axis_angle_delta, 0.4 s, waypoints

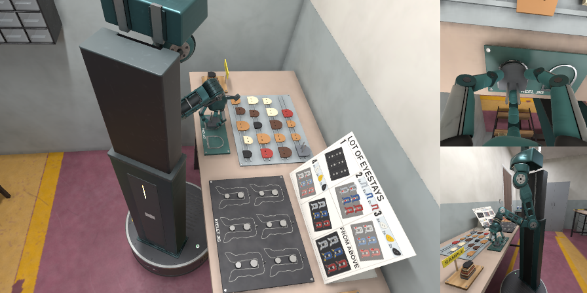R 251 -91 37, 0 0 -100, -100 -9 0, 43, tips 0 -29 151, 26 15 152, -26 15 152. Base. Camera -567 -360 979, 58 16 -80, 38 -92 10

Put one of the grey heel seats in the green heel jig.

position: -0.1 0.1 -0.2; rotation: 0.00 -0.01 -1.00 0.7; gripper: 2.8; thumb: 0.0 0.6 -0.2; index: -1.2 -0.7 -0.5; middle: 1.2 -0.7 -0.5
